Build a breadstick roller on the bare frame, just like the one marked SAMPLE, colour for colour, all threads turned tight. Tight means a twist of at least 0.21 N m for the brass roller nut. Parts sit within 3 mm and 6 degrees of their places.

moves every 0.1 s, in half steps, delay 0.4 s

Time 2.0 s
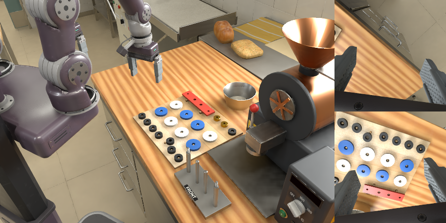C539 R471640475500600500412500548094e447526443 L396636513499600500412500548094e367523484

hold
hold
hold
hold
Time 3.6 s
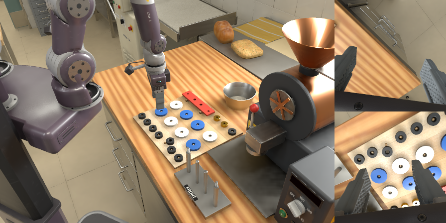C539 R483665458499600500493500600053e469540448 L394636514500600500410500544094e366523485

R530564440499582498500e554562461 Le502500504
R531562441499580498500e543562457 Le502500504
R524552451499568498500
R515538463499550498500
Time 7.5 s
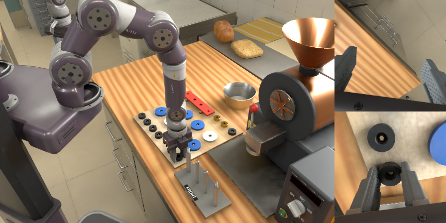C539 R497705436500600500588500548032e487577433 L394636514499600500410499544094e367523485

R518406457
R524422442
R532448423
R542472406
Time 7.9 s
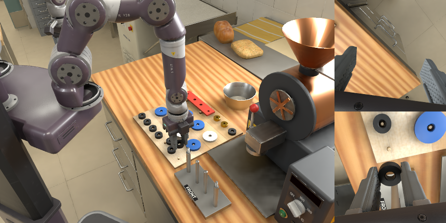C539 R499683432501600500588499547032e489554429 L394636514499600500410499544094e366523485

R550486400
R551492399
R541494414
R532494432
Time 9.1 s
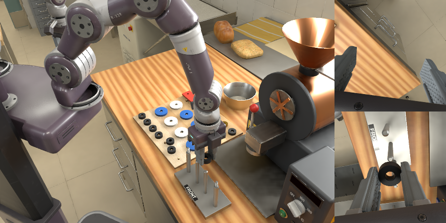C539 R517667396500600500588500547032e488547404 L394636514499600500410499544094e366523485

R499544498
R498542501
R498532501
R496524500
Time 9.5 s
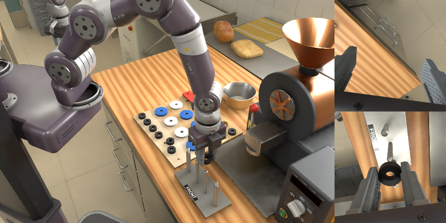C539 R517670395500600500589500546032e491550403 L394636514499600500410499544094e366523485

R496522500
R497530499
R498546501
R498562501
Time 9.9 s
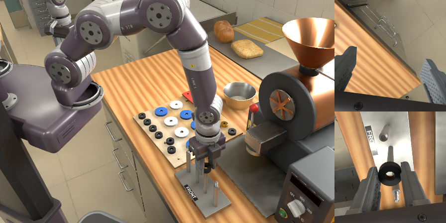C539 R518678395500600500589500546032e494556402 L394636514499600500410499544094e366523485

R498568501
R497562499
R497544499
R498526501501498497511
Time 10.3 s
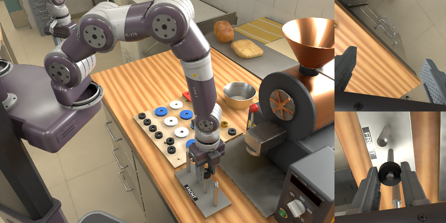C539 R518688395500600500589500546032e498566401 L394636514499600500410499544094e366523485

R496510502
hold
hold
hold
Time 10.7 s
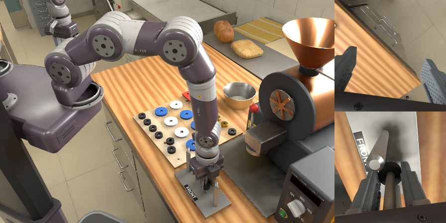C539 R518700395500600500589500546032e501575400 L394636514499600500410499544094e366523485

hold
R498472501
R498442501
R499414503
R500398509
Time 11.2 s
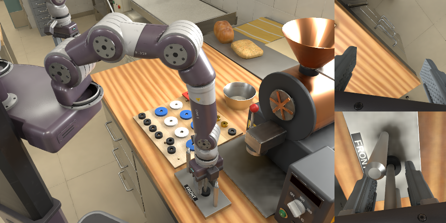C539 R518701395500600501588500547043e501576400 L394636514499600500410499544094e366523485

R502404535
R508422563
R515454589
R517480604499500503529
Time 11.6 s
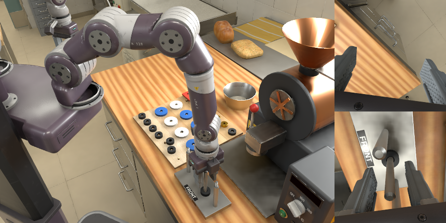C539 R518687396501600500588499547043e496561402 L394636514499600500410499544094e366523485

R517508606
R518528604
R515546598502500499500
R512556593
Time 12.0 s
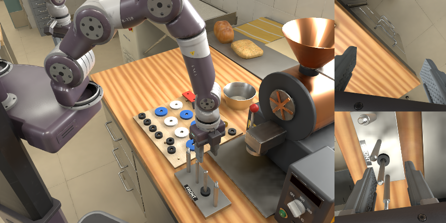C539 R520673411500600500588500547043e494552416 L394636514499600500410499544094e366523485

R513562590
R513564590
R514564592
R514560587
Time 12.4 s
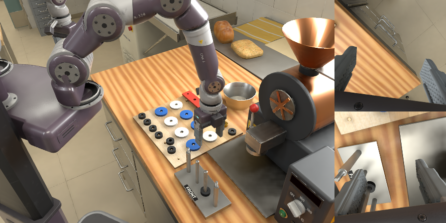C539 R524681433500600499588501547072e498561431 L394636514499600500410499544094e366523485

R510550571
R506540555
R502520530
R498504510
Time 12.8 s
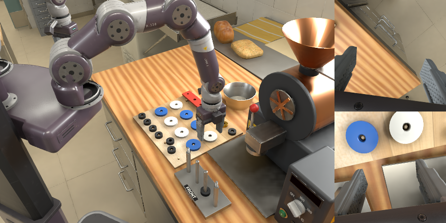C539 R528695452499600499588501547072e500576445 L394636514499600500410499544094e366523485

R498498501
hold
R498500501
R498512501
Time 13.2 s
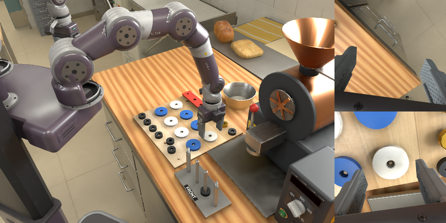C539 R529702462500600500588500547072e500582450 L394636514499600500410499544094e366523485

R496524502
R496528500
R497524499
R497514499
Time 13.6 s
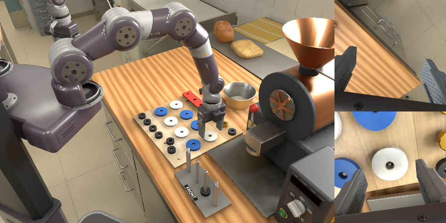C539 R529703462500600500588500547072e500584450 L394636514499600500410499544094e366523485

hold
R497498499
R497498499500500500460
R497498499500500500460
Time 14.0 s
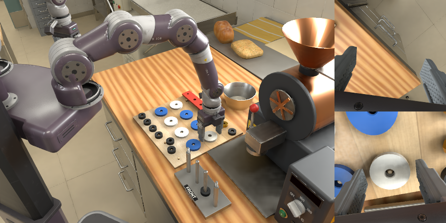C539 R529709462500600500588500547072e501589450 L394636514499600500410499544094e366523485

R497498499499500498460
R497498499499500498490
R497494499500500500490
R497470499500500500490
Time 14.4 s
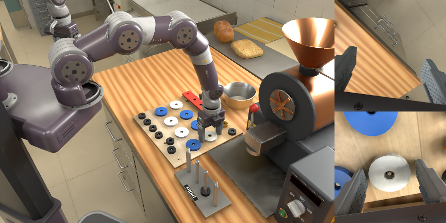C539 R529709462500600500588500547057e501589450 L394636514499600500410499544094e366523485

R497444495
R489426470
R480422443
R475426421
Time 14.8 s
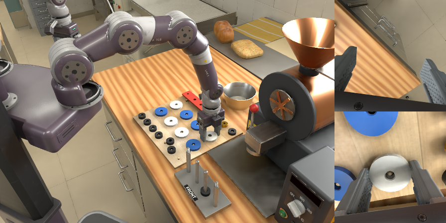C539 R529708462500600500588500547057e500587450 L394636514499600500410499544094e366523485

R471438409
R469442406
R469442406
R466444405
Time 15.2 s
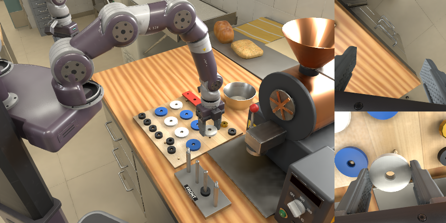C539 R527693454501600500588499547057e499570443 L394636514499600500410499544094e366523485

R466448405
R466464400
R466484396
R471494409
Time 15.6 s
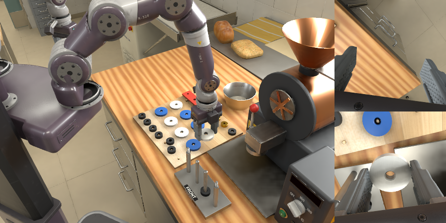C539 R521682436501600500588499547057e497559432 L394636514499600500410499544094e366523485

R479498432
R488498463500500500500
R494498488
hold
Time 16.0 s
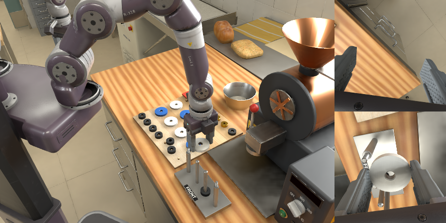C539 R514675413501600500588499547057e492551413 L394636514499600500410499544094e366523485

hold
hold
hold
R498506501
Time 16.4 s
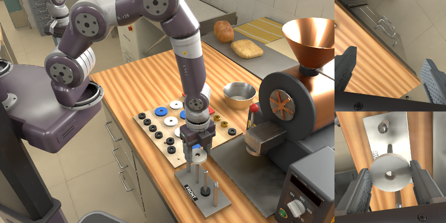C539 R512675406501600500588499547057e491551409 L394636514499600500410499544094e366523485

R498514501
R498518501
R496520500
R497522499500500500500
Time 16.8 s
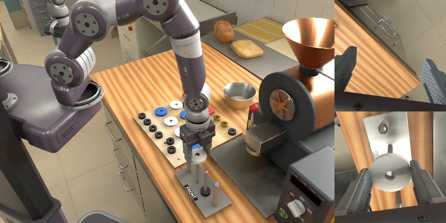C539 R512675406501600500588499547057e491551409 L394636514499600500410499544094e366523485

R497530499
R498548501
R498564501
R497568499
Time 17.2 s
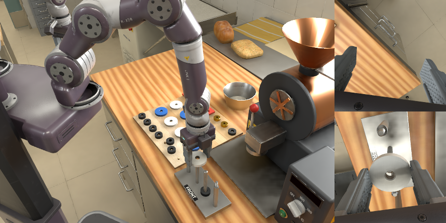C539 R512680406500600500588500547057e494556409 L394636514499600500410499544094e366523485

R497562499
R498544501
R498526501499500498511
R497510499
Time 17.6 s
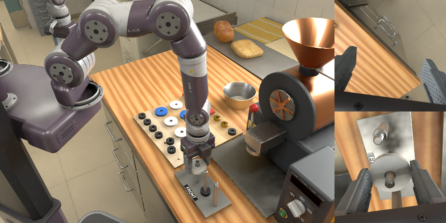C539 R512690406500600500588500547057e498564408 L394636514500600500410499544094e366523485

R496500500500500500500
hold
hold
hold
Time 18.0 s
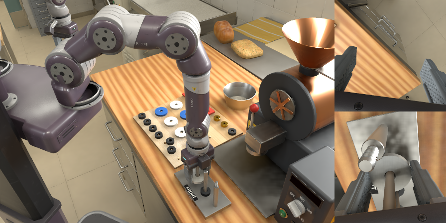C539 R512701406500600500588500547068e501575408 L394636514499600500410499544094e366523485

R491484514
R481470532e505470527 Le499500498
R464476561e511474553 Le498500496
R454490585500500500479e509488574 Le498502496
R448498595e500500588
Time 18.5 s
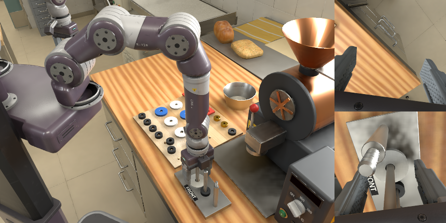C539 R512701406500600500588500547068e501574408 L394636514499600500410499544094e366523485

R448504595e492506594
R448512595e487516601
R448520587e483524599
R456522572e484526583
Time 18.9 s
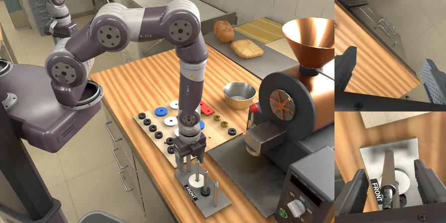C539 R504696421500600500588500547054e502570424 L394636514499600500410499544094e366523484

R467520553
R482510530
R493502508
hold
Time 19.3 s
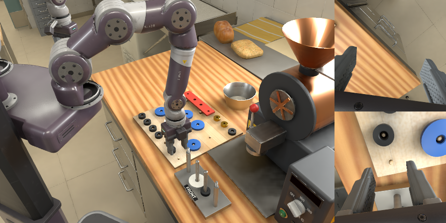C539 R494700441500600499588500547047e498574445 L394636514499600500410499544094e366523484

hold
R498514501
R496528502
R496532500
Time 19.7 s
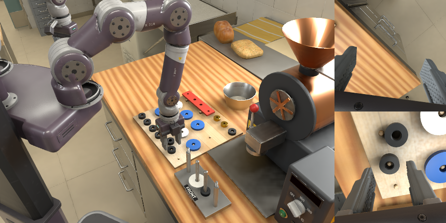C539 R491702447500600500588500547047e497575449 L394636514499600500410499544094e366523484

R497528499
R497514499
R496502497
hold
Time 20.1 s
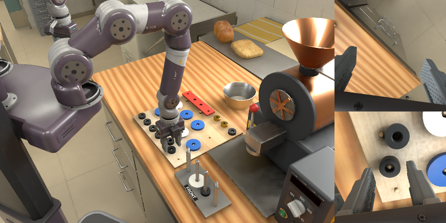C539 R490706447500600500588500547047e498581450 L394636514499600500410499544094e366523484

R497498499500500500460
R498498501500500500460
R497498499500500500468
R497498499
